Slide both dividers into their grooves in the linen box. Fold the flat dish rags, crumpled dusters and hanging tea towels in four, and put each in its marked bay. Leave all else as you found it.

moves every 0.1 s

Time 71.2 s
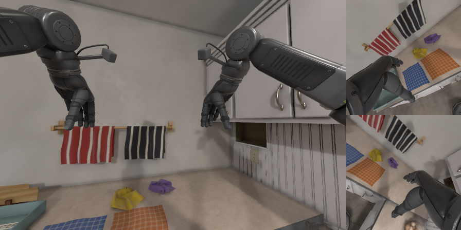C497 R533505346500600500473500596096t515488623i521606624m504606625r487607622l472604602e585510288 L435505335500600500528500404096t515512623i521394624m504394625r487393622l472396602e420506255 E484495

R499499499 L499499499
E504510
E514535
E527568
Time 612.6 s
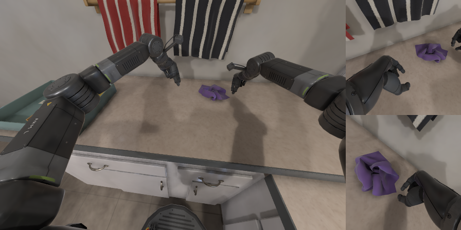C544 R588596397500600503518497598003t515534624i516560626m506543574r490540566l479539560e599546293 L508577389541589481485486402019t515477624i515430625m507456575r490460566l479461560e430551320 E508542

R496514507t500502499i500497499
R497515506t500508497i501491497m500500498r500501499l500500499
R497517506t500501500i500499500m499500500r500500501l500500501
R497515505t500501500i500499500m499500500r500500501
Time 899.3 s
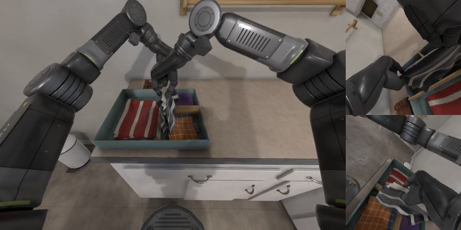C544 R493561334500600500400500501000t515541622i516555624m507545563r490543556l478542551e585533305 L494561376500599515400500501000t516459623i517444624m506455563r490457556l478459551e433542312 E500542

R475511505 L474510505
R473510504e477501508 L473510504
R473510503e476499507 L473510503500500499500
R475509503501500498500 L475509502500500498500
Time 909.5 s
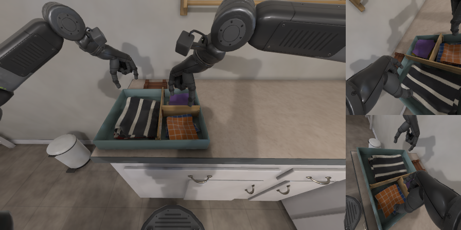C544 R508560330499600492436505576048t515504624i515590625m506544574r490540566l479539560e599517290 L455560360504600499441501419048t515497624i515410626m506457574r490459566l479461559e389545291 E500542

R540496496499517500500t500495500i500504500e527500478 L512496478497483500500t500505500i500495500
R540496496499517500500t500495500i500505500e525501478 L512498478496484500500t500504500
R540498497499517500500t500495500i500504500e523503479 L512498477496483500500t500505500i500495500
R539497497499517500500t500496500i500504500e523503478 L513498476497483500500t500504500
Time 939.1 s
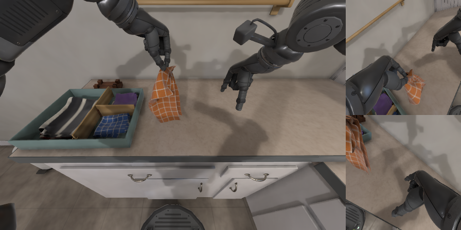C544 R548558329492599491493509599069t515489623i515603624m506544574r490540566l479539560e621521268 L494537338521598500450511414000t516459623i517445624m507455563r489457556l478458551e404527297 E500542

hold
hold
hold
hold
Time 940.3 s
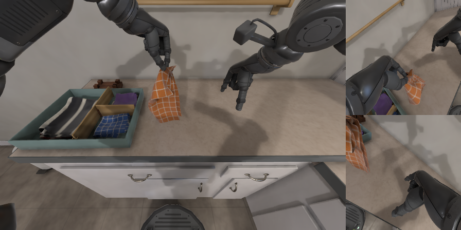C544 R548558329492599491493509599069t515489623i515603624m506544574r490540566l479539560e621521268 L494537338521598500450511414000t516459623i517445624m507455563r489457556l478458551e404527297 E500542

hold
hold
hold
hold
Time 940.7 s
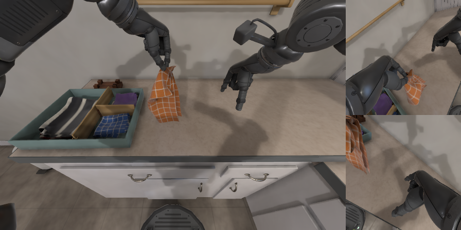C544 R548558329492599491493509599069t515489623i515603624m506544574r490540566l479539560e621521268 L494537338521598500450511414000t516459623i517445624m507455563r489457556l478458551e404527297 E500542

hold
hold
hold
hold
R499501500500501502500t500501500i501500500
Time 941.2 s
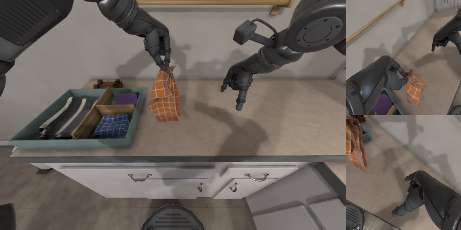C544 R548558329492599491493509599069t515489623i515603624m506544574r490540566l479539560e621521268 L494537338521598500450511414000t516459623i517445624m507455563r489457556l478458551e404527297 E500542

R498504501501502504500t500503501i500498501
R497507502501503507500
R496509503501504509500t500504501i499498500
R494511503501505510500t500505501i500498501r500500499
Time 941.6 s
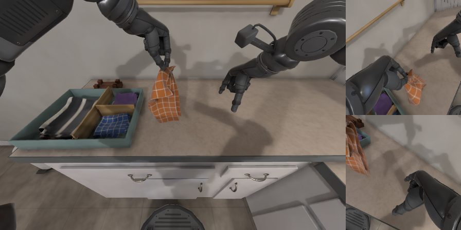C544 R546561330482598492496507600064t515493624i515600625m506544574r490540566l479539560e622524268 L494537338521598500450511414000t516459623i517445624m507455563r489457556l478458551e404527297 E500542

R493512504501505511500t500511502i500491502m500500498r500500498l500500498
R492512504501505512500t500503500i500496500m500500501r500500499l500499500
R491512504502506513500t500504501i500495501m500500499l500500499
R490512503502506513500t500497499i500503499m500500501r500500501l500500501
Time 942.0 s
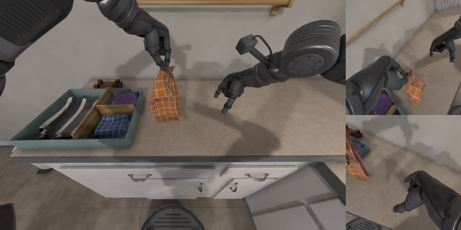C544 R542566332466594496503506600055t515499625i515594626m506544574r490540565l478539559e625529267 L494537338521598500450511414000t516459623i517445624m507455563r489457556l478458551e404527297 E500542

R489512503502506513500t500501499i500499499
R489512503501506513500t500500499i500499499
R488513503501506513500t500502499i500498499
R488513503502506513500t500504500i500496500e503507499
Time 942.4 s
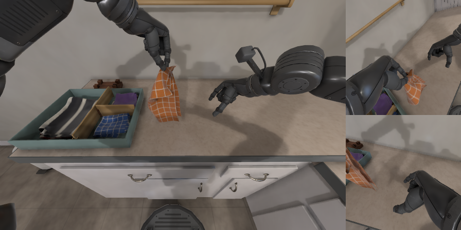C544 R538571334450587500510505599053t515500624i515593625m506544574r490540566l478539560e627533267 L494537338521598500450511414000t516459623i517445624m507455563r489457556l478458551e404527297 E500542

R487513503502506513500t500505500i500495500e502508501
R487513503502506513500t500505500i500494500
R486514503501506514500t500505500i500495500
R486514503502507515500t500504500i500496500
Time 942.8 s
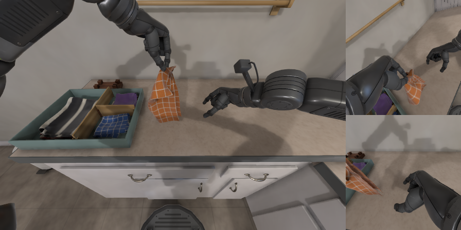C544 R532577336436576507517505598044t515506624i515586625m506544574r490540566l478539560e628537268 L494537338521598500450511414000t516459623i517445624m507455563r489457556l478458551e404527297 E500542

R485514503502508516500t500504500i500495500
R483514503502508517500t501511500i501489500m500500498r500500498l501500498
R481515503502508518500t500503500i500496500m500500501r499500500l501500500
R480514502502508517500m500500501r500500501
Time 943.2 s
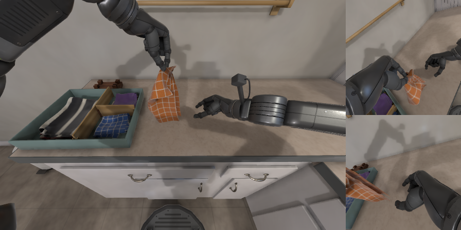C544 R525582338421560516526508596033t515513624i515579625m506543574r490540565l479539559e627544272 L494537338521598500450511414000t516459623i517445624m507455563r489457556l478458551e404527297 E500542

R479514501502507516500t500504500i500495500m500500499r500500499l500500499
R477511501502505512500t500501500i499500500m500501500r500500501l500500501e489518520
R476510501501503508500t500503500i500497500m500500499l500499500
R473508500t500499500i500503500m500500501r500500501l500500501
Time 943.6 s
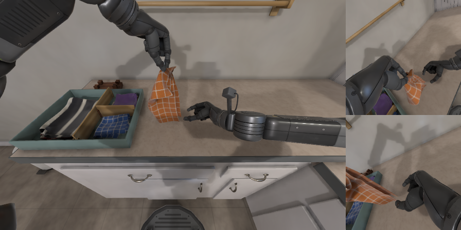C544 R516587339415548522530510595031t515514624i515577625m506544573r490540566l479539560e624552279 L494537338521598500450511414000t516459623i517445624m507455563r489457556l478458551e404527297 E500542

R472508499500501501500
R471506499
R473505499e479515524
R477504499e482517519
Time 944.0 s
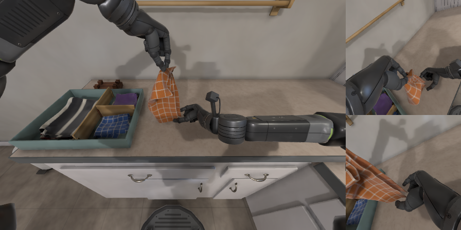C544 R506589339415547522530510595033t515514625i515579625m506544574r490540566l479539560e616556289 L494537338521598500450511414000t516459623i517445624m507455563r489457556l478458551e404527296 E500542

R482503498e486515514
R490500498
hold
hold
hold
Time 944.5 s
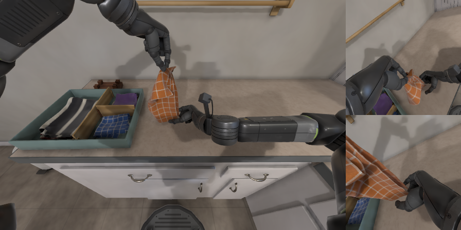C544 R502590338415547522530510595033t515514625i515579625m506544574r490540566l479539560e612560293 L495537338521598500450511414000t516459623i517445624m507455563r489457556l478458551e404527296 E500542

hold
hold
R500499500
hold
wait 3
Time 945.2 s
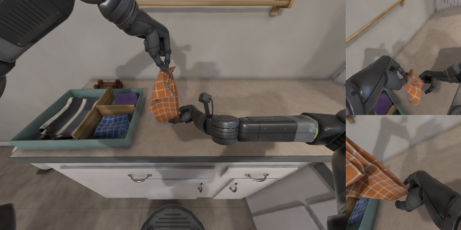C544 R502590339415547522530510595033t515514625i515579625m506544574r490540566l479539560e612560293 L495537338521598500450511414000t516459623i517445624m507455563r489457556l478458551e404527297 E500542

hold
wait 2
Rt500501500i500499500
Rt500503500i500498500
Rt500509499i500492499m500500499r500500499l500500499
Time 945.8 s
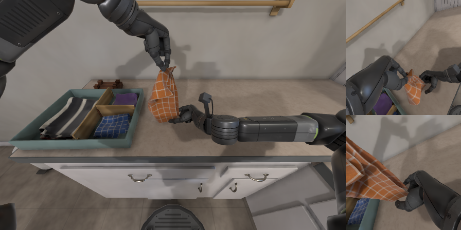C544 R502590339415547522531510595032t515514625i515579625m506544574r490540566l479539560e612560293 L494537338521598500450511414000t516459623i517445624m507455563r489457556l478458551e404527297 E500542

Rt500503500i500498500m500499500r500500499l501500500
Rt500509499i500492499m500500499r500500498l500500499
Rt499500500i500500501m500500501r500500501l500500501
Rt500503500i500496500m500501500r500500501l500500499
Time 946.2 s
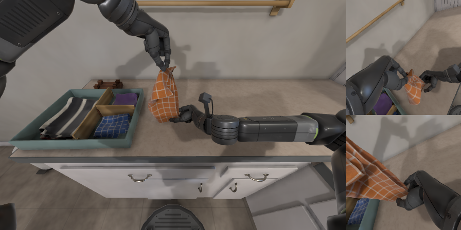C544 R502590339415547522531510595021t515522624i515572625m506543573r490540565l479539559e612560293 L495537338521598500450511414000t516459623i517445624m507455563r489457556l478458551e404527297 E500542

Rt501507499i501492499m500500498r500500498l500500498
Rt500501500i500497499m500500501r500500501l501500500
Rt500507499i500493499m500500499r500500499l501500500
Rt499497501i499503501m500500502r500500502l500500502
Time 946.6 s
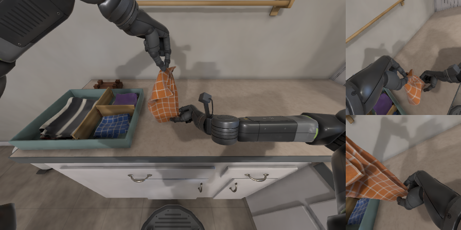C544 R502590339415547522530510595014t515526624i516567624m506543573r490540565l479539559e612560293 L495537338521598500450511414000t516459623i517445624m507455563r489457556l478458551e404527297 E500542

Rt500499501i500502501l500500501
Rt500504500i500497500m499500500r500500499l500500499
Rt500502500i500498500m500500501r499500500l501500500
Rt500504499i500496499m500501500r500500499
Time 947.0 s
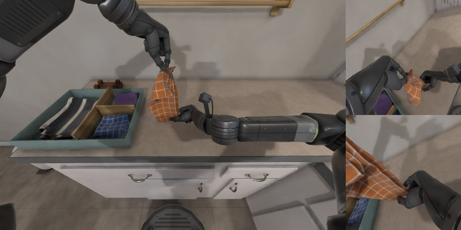C544 R502590339415547522530510595012t515528624i516566625m506543574r490540565l479539559e612560293 L495537338521598500450511414000t516459623i517445624m507455563r489457556l478458551e404527297 E500542

Rt501509498i501491498m500500498r500500498l500500499
Rt500502500i500498500m500501500r500500501l500500501
Rt500506499i500494499m500500499r500500499l500500499
Rt499495501i499505501m500500502r500500502l500500501
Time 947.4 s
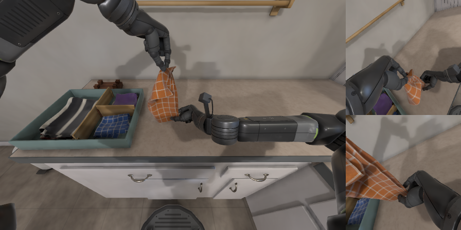C544 R502590339415547522530510595005t515533623i516561624m506544573r490540565l479539559e612560293 L495537338521598500450511414000t516459623i517445624m507455563r489457556l478458551e404527297 E500542

Rt499498501i499502501
Rt500502500i500498500m500499500r500501500l501500500
Rt500500501i500499501m500500501r500501500l500500501
Rt500505499i500496499m500500499l501500500
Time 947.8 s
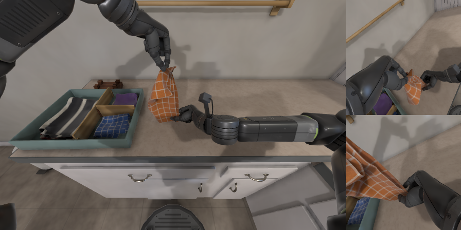C544 R502590339415547522530510595006t515532624i516562625m506543574r490541566l479539559e612560293 L495537338521598500450511414000t516459623i517445624m507455563r489457556l478458551e404527297 E500542

Rt501508498i501493498m500500497r500500498l500500498
Rt500501500i500498500m500501500r500499500l501500500
Rt501505499i501494499m500500499r500500499l500500499
Rt501509497i502491497m500500497r500500497l500500498
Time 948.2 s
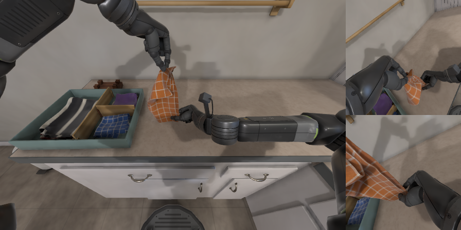C544 R502590339415547522530510595000t515536623i516558625m506544573r490540565l479539559e612560293 L495537338521598500450511414000t516459623i517445624m507455563r489457556l478458551e404527297 E500542

Rt501514496i502486495m500500497r500500497l500500497
Rt500509497i501492497m500500497r500500497
Rt501511496i502490496m500500497r500500497l501501498
Rt501511496i502488496m500500497l501501498
Rm500500497r500500497l501501498
